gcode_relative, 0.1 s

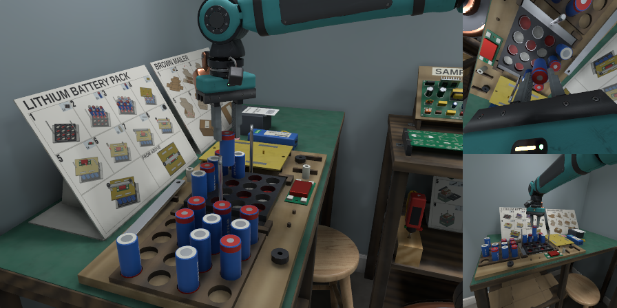R 619 75 969, 0 1 -100, 61 79 0, 31. Camera 289 711 1217, 42 -83 -38, -90 -45 -1

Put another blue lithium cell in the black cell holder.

G91 G1 X0.1 Y-3.0 Z-11.4 A0.0 B0.0 C0.0 S24.9
